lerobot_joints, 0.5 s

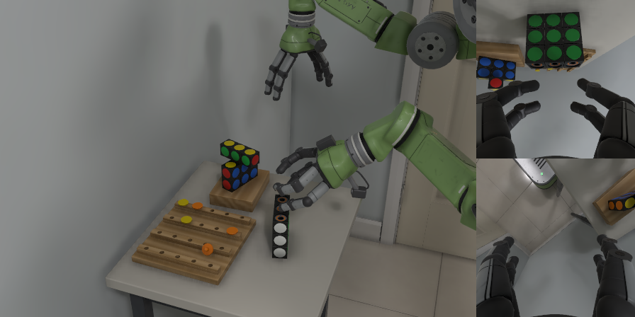R joints 9 -26 85 55 116 152 58, 460 -260 967, 0 0 -100, 65 76 0, 126, tips 18 -74 147, 18 74 147, -18 74 147, -18 -74 147. L joints -54 -60 58 95 -30 -86 7, 399 95 916, 82 20 -54, -20 98 5, 55, tips 19 41 143, 18 -31 132, -18 -31 133, -18 32 133. Torso joints 743. Base. Camera 156 949 1518, 31 -80 -52, -94 -35 -2
{"right_j1.pos": 9.4, "right_j2.pos": -25.5, "right_j3.pos": 85.4, "right_j4.pos": 54.6, "right_j5.pos": 116.4, "right_j6.pos": 152.1, "right_j7.pos": 57.9, "right_grip.pos": 100, "right_thumb_x.pos": 18.4, "right_thumb_y.pos": -73.8, "right_thumb_z.pos": 146.7, "right_index_x.pos": 18.4, "right_index_y.pos": 73.7, "right_index_z.pos": 146.7, "right_middle_x.pos": -18.4, "right_middle_y.pos": 73.7, "right_middle_z.pos": 146.7, "right_ring_x.pos": -18.4, "right_ring_y.pos": -73.7, "right_ring_z.pos": 146.7, "left_j1.pos": -53.8, "left_j2.pos": -60.2, "left_j3.pos": 57.6, "left_j4.pos": 94.7, "left_j5.pos": -30.1, "left_j6.pos": -85.7, "left_j7.pos": 6.8, "left_grip.pos": 44, "left_thumb_x.pos": 18.6, "left_thumb_y.pos": 40.6, "left_thumb_z.pos": 143.0, "left_index_x.pos": 18.4, "left_index_y.pos": -30.8, "left_index_z.pos": 132.0, "left_middle_x.pos": -18.4, "left_middle_y.pos": -31.1, "left_middle_z.pos": 132.6, "left_ring_x.pos": -18.4, "left_ring_y.pos": 31.7, "left_ring_z.pos": 132.7, "t1.pos": 743.3, "forward.pos": 0.0, "left.pos": 0.0, "turn_left.pos": 0.0}

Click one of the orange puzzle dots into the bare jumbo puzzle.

{"right_j1.pos": 9.3, "right_j2.pos": -25.5, "right_j3.pos": 85.3, "right_j4.pos": 54.6, "right_j5.pos": 116.4, "right_j6.pos": 152.1, "right_j7.pos": 58.0, "right_grip.pos": 100, "right_thumb_x.pos": 18.4, "right_thumb_y.pos": -73.8, "right_thumb_z.pos": 146.7, "right_index_x.pos": 18.4, "right_index_y.pos": 73.6, "right_index_z.pos": 146.7, "right_middle_x.pos": -18.4, "right_middle_y.pos": 73.6, "right_middle_z.pos": 146.7, "right_ring_x.pos": -18.4, "right_ring_y.pos": -73.6, "right_ring_z.pos": 146.7, "left_j1.pos": -31.2, "left_j2.pos": -55.0, "left_j3.pos": 68.7, "left_j4.pos": 88.4, "left_j5.pos": -0.9, "left_j6.pos": -87.5, "left_j7.pos": -27.1, "left_grip.pos": 25, "left_thumb_x.pos": 18.6, "left_thumb_y.pos": 24.3, "left_thumb_z.pos": 130.6, "left_index_x.pos": 18.4, "left_index_y.pos": -22.8, "left_index_z.pos": 131.0, "left_middle_x.pos": -18.4, "left_middle_y.pos": -23.1, "left_middle_z.pos": 130.6, "left_ring_x.pos": -18.4, "left_ring_y.pos": 24.2, "left_ring_z.pos": 131.0, "t1.pos": 743.4, "forward.pos": 0.0, "left.pos": 0.0, "turn_left.pos": 0.0}
